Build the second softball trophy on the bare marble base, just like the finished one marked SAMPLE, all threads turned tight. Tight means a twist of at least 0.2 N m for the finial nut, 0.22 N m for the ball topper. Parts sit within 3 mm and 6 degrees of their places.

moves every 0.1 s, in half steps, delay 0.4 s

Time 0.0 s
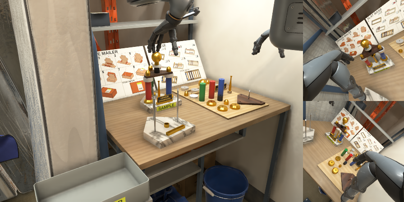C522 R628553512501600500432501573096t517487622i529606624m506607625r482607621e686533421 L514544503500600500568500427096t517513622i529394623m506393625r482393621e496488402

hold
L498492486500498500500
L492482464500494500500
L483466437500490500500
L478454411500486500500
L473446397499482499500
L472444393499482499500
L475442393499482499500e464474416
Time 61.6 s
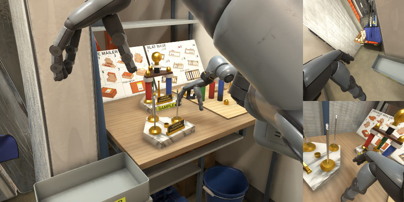C522 R541608501486596475418503558096t517488622i529605624m506607625r487541566e658555495 L476524354500600500600500506096t517513622i529394623m506393625r482393621e537520286

R546440550504500496500t500511500i499491499m500488500
R562464568504502496500t500513500i499488500m500488500
R576484585507502496500t500516500i499487500m500488500
R585496593509500495500t500513500i499487500m500488500
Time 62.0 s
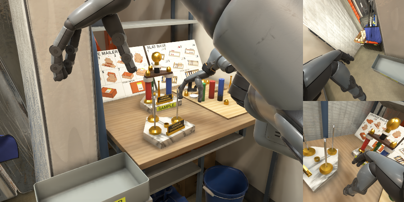C522 R543596503486596476418503558075t517504624i528594625m506597625r487541566e660550495 L476524354500600500600500506096t517513622i529394623m506393625r482393621e537520286

R590502597509500495500i499488500m500488500
R588504598509500495500t500501500i499490500m500489500
R588502598509502495500t500502500i500495500m500495500
R587502597509502495500t500499500i500501500m500499500
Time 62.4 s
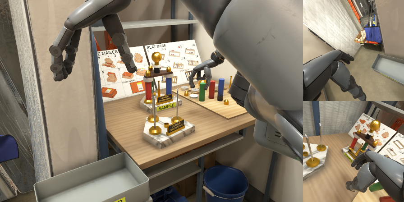C522 R555589516489597480419503559050t517517624i527582625m506584625r487541566e669537492 L476524354500600500600500506096t517513622i529394623m506393625r482393621e537520286

R588504596510500493500t500505499i500498500m500498499
R590502597512500495500t500501500i500499500m500498500
R590502597510500496500t500505499i500497499m500497499
R588502598509500495500t500499500i500499500m500499500
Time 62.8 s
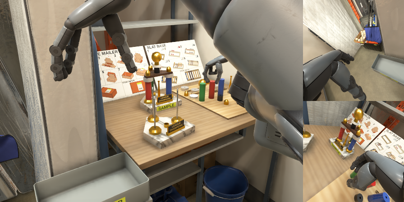C522 R575590538492599487419502559030t517523624i526570625m506571625r487541566e676527486 L476524354500600500600500506096t517513622i529394623m506393625r482393621e537520286

R585504595510502493500e490516512
R580504590510502493500i500501501
R566500572507500496500
R545502548504500496500
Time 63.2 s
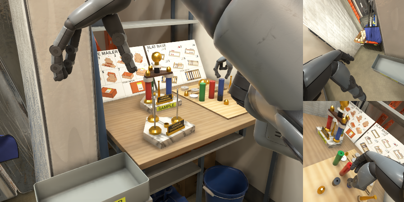C522 R597590561496600495419500559025t517527623i525568624m506569624r487541566e677525485 L476524354500600500600500506096t517513622i529394623m506393625r482393621e537520286

R523500525
hold
R500498500
hold
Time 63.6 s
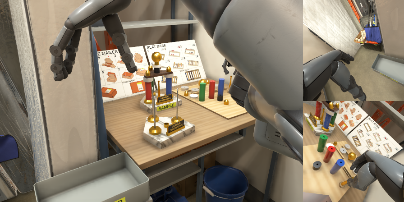C522 R613591579499600500420500560027t517525623i526569625m506569624r487541566e674530488 L476524354500600500600500506096t517513622i529394623m506393625r482393621e537520286

R500504500
R500522500
R497542500503500500500
R497556500
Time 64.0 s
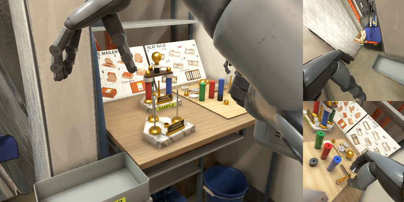C522 R615591581500600501420500560027t517525623i526569625m506569624r487541566e673532489 L476524354500600500600500506096t517513622i529394623m506393625r482393621e537520286

R499560499
R500554500
R500546500
R500528497
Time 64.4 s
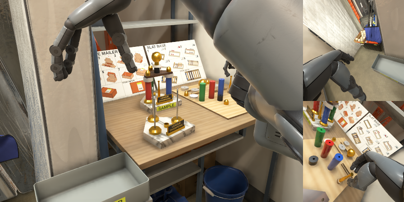C522 R614595581501600502420499560027t517525623i526569625m506569624r487541566e673533489 L476524354500600500600500506096t517513622i529394623m506393625r482393621e537520286

hold
R500500500
hold
hold
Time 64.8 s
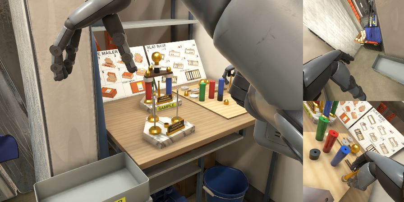C522 R614608581501600502420499560027t517525623i526569625m506569624r487541566e672539490 L476524354500600500600500506096t517513622i529394623m506393625r482393621e536520286

Rt500502500i500496499m500498500
Rt500504500i499494499m500496500
Rt500504500
Rt500504500i500496500m500496500
Rt500503500i500497500m500496500
Rt500503500i500497500m500496500
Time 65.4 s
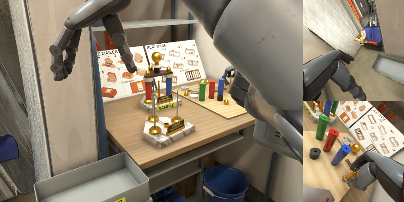C522 R614608581501600502420499560027t517525623i526569625m506569624r487541566e672539490 L476524354500600500600500506096t517513622i529394623m506393625r482393621e536520286

Rt500503500i500496500m500496500
Rt500504500m500496500
Rt500504500i500496500m500496500
Rt500504500i500496500m500496500
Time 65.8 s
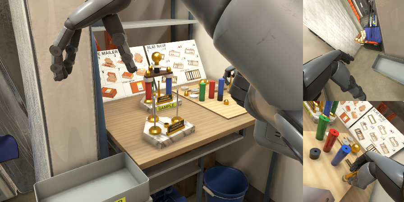C522 R614608581501600502420499560016t517530623i525562624m506563624r487541566e672539490 L476524354500600500600500506096t517513622i529394623m506393625r482393621e536520286

Rt500504500i500496500m500496500
Rt500499500i500501500m500496500
Rt500502500i500499500m500499500
Rt501507498i500496499m500498499r500500499
